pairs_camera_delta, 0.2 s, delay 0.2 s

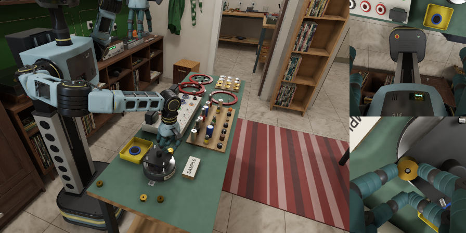R -25 127 847, -3 83 56, -89 23 -39, 17, tips 19 -17 130, 19 17 130, -19 5 127, -19 -5 127. L -134 -337 800, -3 83 56, -19 55 -82, 112, tips 19 66 131, 19 -66 131, -19 -66 131, -19 66 131. Base. Camera 680, 3 -83 -56

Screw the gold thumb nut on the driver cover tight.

R: position x=+20 y=+1 z=-1 rotation rx=-2.0 ry=+53.4 rz=+35.5 grip=-15 thumb thumb_x=+0 thumb_y=+16 thumb_z=-6 index index_x=+0 index_y=-26 index_z=-13 middle middle_x=+0 middle_y=-14 middle_z=-8 ring ring_x=+0 ring_y=+14 ring_z=-8 | L: position x=+0 y=+0 z=+0 | base forward=+0 left=+0 turn_left=+0.0
